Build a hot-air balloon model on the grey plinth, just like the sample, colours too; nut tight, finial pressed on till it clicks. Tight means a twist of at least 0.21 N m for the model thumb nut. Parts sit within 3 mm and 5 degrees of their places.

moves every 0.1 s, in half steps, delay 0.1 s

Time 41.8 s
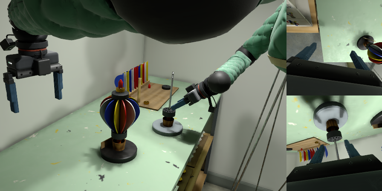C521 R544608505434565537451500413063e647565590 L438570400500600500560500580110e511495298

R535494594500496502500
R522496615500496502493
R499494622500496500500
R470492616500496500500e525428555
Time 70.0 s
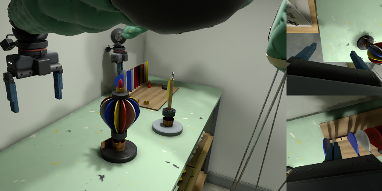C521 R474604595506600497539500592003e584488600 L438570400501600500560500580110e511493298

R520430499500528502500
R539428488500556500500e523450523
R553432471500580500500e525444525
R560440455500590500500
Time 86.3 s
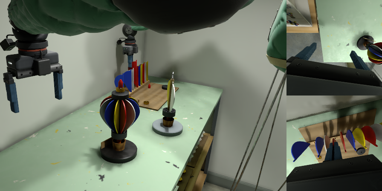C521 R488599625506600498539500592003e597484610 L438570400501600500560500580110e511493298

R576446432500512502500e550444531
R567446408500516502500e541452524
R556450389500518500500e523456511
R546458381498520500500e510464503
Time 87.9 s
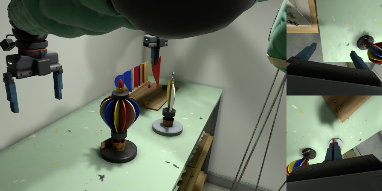C521 R520574533500600500581500559003e594451608 L438570400501600500560500580110e511494298

R535556448
R524546469
R515528485
R510512493
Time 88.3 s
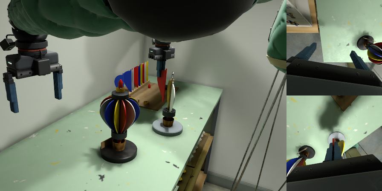C521 R525584523501600500582499557003e590457605 L438570400500600500560500580110e511494298

R504502498
hold
hold
hold
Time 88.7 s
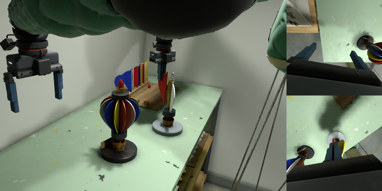C521 R526586522501600500582500557003e589458605 L438570400500600500560500580110e511494298

hold
R506498498
R510500493
R510500491
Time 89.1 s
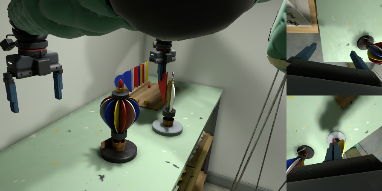C521 R526586522501600500582500557003e589459605 L438570400501600500560500580110e511494298

R510500491
R510500491
R510502491
R510502491
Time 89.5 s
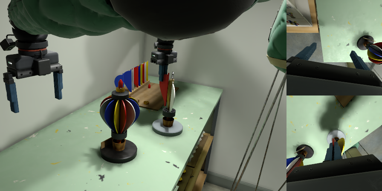C521 R528587520501600500582500557003e588459605 L438570400501600500560500580110e511494298

R510500491
R508502494e485504489
R506504496
R506504498
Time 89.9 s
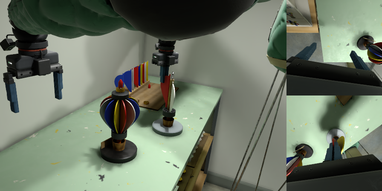C521 R529588519500600500582500557003e587459604 L438570400501600500560500580110e511494298

R506504500
R504504500
R502504502
R502506502
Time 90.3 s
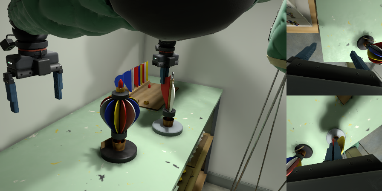C521 R529589518501600500582500557003e587460604 L438570400500600500560500580110e511494298

R504506500
R504508500
R504508500
R502508500
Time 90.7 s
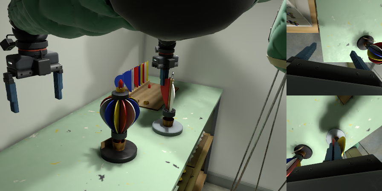C521 R529591518501600500582500557003e587462603 L438570400501600500560500580110e511494298

R504508500
hold
hold
R502498500
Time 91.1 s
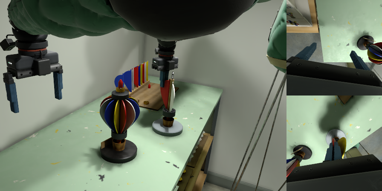C521 R529593518501600500582500557003e586463603 L438570400501600500560500580110e511494298

hold
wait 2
R504498500500500500514
R504498500500500500509
hold
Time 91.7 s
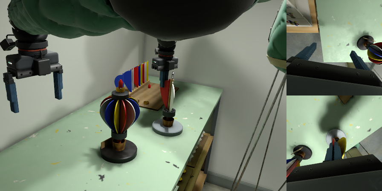C521 R529593518501600500582500557003e586463603 L438570400501600500560500580110e511494298

hold
R504488502
R504470502
R502454500e500472498
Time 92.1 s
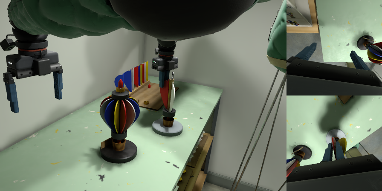C521 R529592518501600500582500557012e587462604 L438570400501600500560500580110e511494298

R502446500
R494450508500498500500
R485464523500496500500
R466478546498492500500
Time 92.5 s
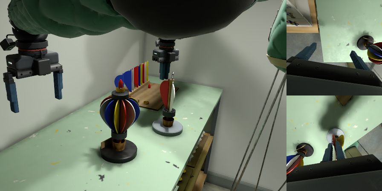C521 R528582519501600500581500558012e589455605 L438570400501600500560500580110e511494298

R446494571498488500500e508504506
R429502590498484500504e504510504
R423504596498482500500e500518502
R423506596500482498500
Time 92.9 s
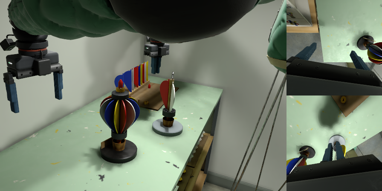C521 R515581535501600499576500565016e593456607 L438570400500600500560500580110e511494298

R425510594500480498500
R423510592498478500500e484542493
R423514596498474500500e479544489
R423518594500472500500e473552483
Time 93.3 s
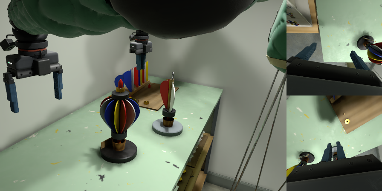C521 R501583552503600497567500575016e593460608 L438570400501600500560500580110e511494298

R423522594500474500500e463560476
R425524594500474500504e458562470
R425524594500476500500e454568464
R429522588500478500500e452566459
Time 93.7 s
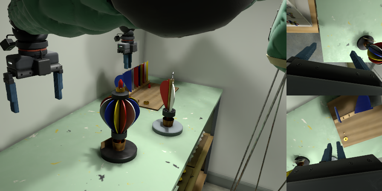C521 R484588572505600497551500586019e588470605 L438570400500600500560500580110e511494298

R438520577500480500500e449566455
R461526550500486500500e458560458
R483534525e464550464
R498530506502498502503e475542473
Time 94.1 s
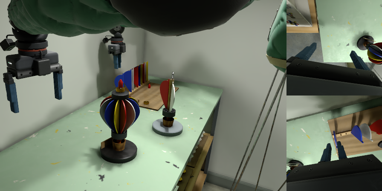C521 R470595588506600496538501592020e581482598 L438570400501600500560500580110e511493298

R504516500e479530479
Re483524483
R504496500500500500494
hold
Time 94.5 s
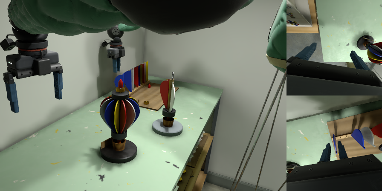C521 R470598588506600497538500593023e580483598 L438570400500600500560500580110e511493298

hold
hold
hold
R506514500
R506530498
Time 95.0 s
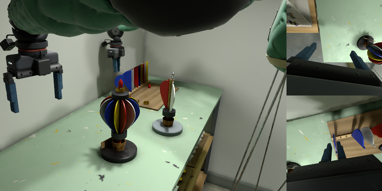C521 R470598588506600497538501593017e580484598 L438570400501600500560500580110e511493298

R508542498
R506540500e476540471
R506540498
R504530498
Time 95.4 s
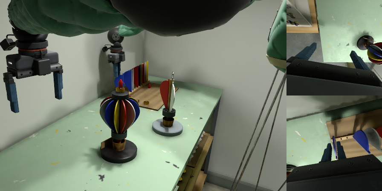C521 R471608588506600497538501593017e579490595 L438570400501600500560500580110e511493298

R504516500
hold
hold
R504496500500500500483
